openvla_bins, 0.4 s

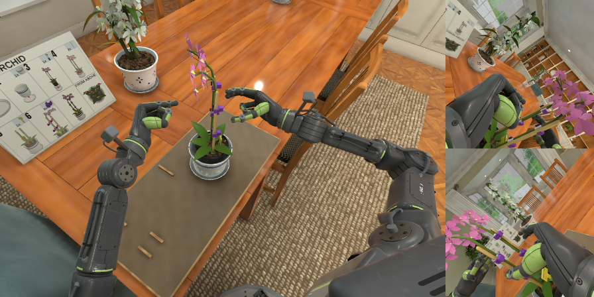R 28 -119 717, -99 13 -6, -14 -80 58, 86, tips 15 -4 124, 24 97 125, 6 97 125, -10 40 66, -21 39 59. L -126 -113 662, 83 -45 32, 55 68 -48, 0, tips 21 -44 80, 18 -47 124, 6 -44 74, -10 -40 66, -22 -38 60. Base. Camera 1573, 7 -60 -80

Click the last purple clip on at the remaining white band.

94 133 127 127 129 127 228 128 128 128 128 128 128 128 128 128 128 128 128 128 128 128 128 128 128 128 128 128 0 128 128 128 128 128 128 128 128 128 128 128 128 128 128 128 128 128 128
